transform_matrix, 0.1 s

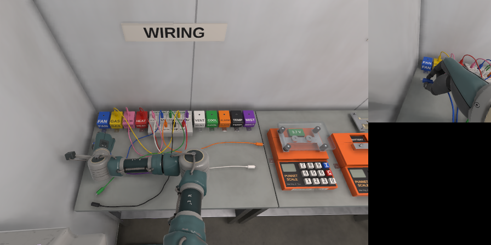R 544 182 86, 30 47 -83, 95 -18 24, 2, tips 16 34 124, 16 58 126, 7 45 62, -10 43 55, -22 42 51. Base. Camera 114 -176 910, 54 -2 -84, -2 -100 1
matrix: 0.038 0.953 0.301 0.544 0.862 -0.184 0.472 0.182 0.505 0.242 -0.828 0.086; gripper: 0.002; thumb: 0.016 0.034 0.124; index: 0.016 0.058 0.126; middle: 0.007 0.045 0.062; ring: -0.010 0.043 0.055; little: -0.022 0.042 0.051
base: 0.000 0.000 0.000

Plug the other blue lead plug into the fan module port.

matrix: -0.110 0.942 0.318 0.557 0.897 -0.044 0.440 0.184 0.428 0.333 -0.840 0.098; gripper: 0.000; thumb: 0.017 0.048 0.120; index: 0.018 0.045 0.121; middle: 0.007 0.045 0.063; ring: -0.010 0.044 0.055; little: -0.021 0.041 0.051
